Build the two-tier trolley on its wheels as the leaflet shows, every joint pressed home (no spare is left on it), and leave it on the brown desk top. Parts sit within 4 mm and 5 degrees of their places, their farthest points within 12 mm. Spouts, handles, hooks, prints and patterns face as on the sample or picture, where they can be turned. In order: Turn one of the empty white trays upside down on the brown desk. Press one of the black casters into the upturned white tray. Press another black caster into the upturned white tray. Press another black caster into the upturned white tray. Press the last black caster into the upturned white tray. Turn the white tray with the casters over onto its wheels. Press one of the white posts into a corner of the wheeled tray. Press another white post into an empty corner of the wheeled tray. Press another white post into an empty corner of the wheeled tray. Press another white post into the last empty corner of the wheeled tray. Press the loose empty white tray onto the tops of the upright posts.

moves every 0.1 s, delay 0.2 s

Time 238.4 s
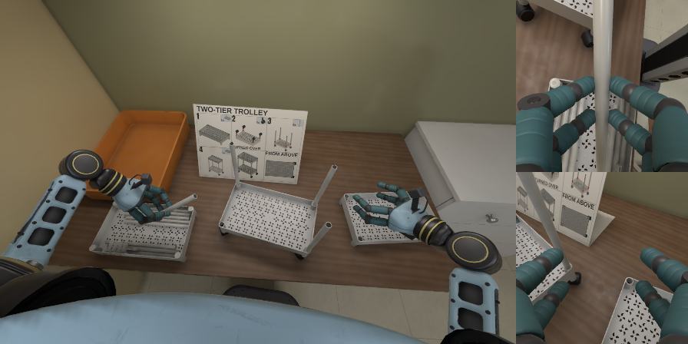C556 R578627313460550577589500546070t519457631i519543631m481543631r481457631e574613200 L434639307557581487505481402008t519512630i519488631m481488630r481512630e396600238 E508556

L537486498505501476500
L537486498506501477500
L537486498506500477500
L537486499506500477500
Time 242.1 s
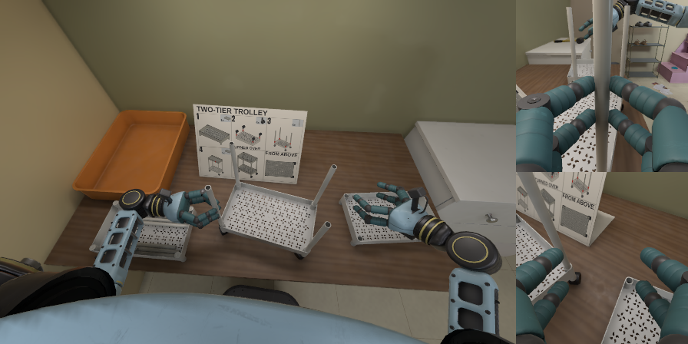C556 R578627313460550577589500546070t519457631i519543631m481543631r481457631e573613200 L471634306600501494494501400008t519512630i519488631m481488630r481512630e422616236 E508556

L501501499500500502500
L503498499500500503500
L506497498500500506500
L507497499500500507500
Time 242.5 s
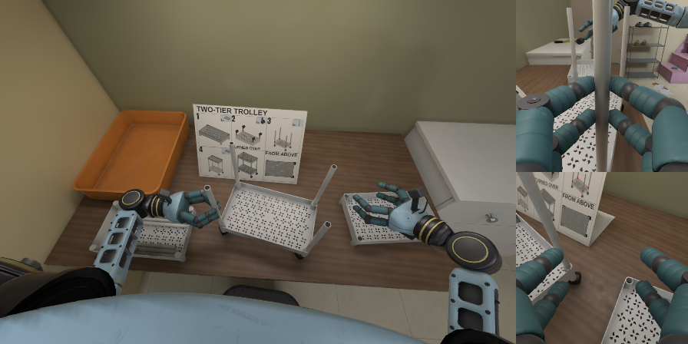C556 R578627313460550577589500546070t519457631i519543631m481543631r481457631e573613200 L471634306600502495494501400008t519512630i519488630m481488630r481512630e422616236 E508556

L508497499500500509500
L508498498501500509500
L506499498
hold
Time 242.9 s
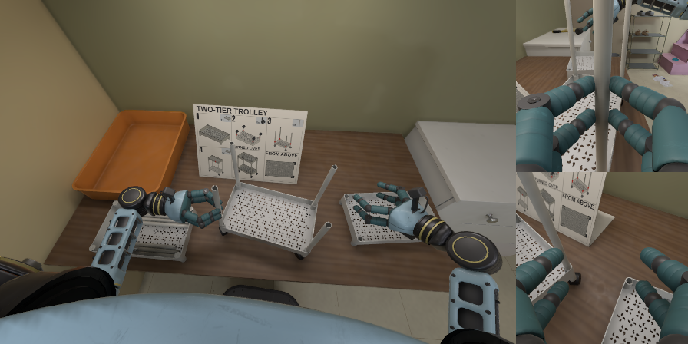C556 R578627313460550577589500546070t519457631i519543631m481543631r481457631e573613200 L473633306599510494494500400008t519512630i519488630m481488630r481512630e422616234 E508556

L501500500500500501500
L501501500
L501502500
L501502499
